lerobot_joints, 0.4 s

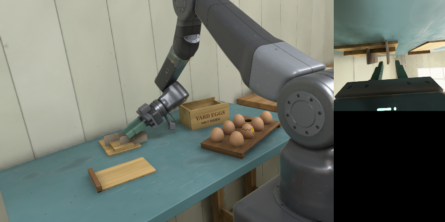R joints 10 67 60 70 76 55, 680 75 57, 16 90 -41, -98 17 0, 34. Torso joints 515. Base. Camera -143 460 405, 79 -53 -30, -59 -80 -11
{"j1.pos": 10.0, "j2.pos": 67.3, "j3.pos": 60.2, "j4.pos": 70.4, "j5.pos": 75.5, "j6.pos": 54.9, "grip.pos": 31, "t1.pos": 515.3, "forward.pos": 0.0, "left.pos": 0.0, "turn_left.pos": 0.0}

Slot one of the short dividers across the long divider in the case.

{"j1.pos": 9.9, "j2.pos": 67.2, "j3.pos": 60.5, "j4.pos": 65.4, "j5.pos": 72.0, "j6.pos": 56.1, "grip.pos": 31, "t1.pos": 515.3, "forward.pos": 0.1, "left.pos": -0.1, "turn_left.pos": 0.0}
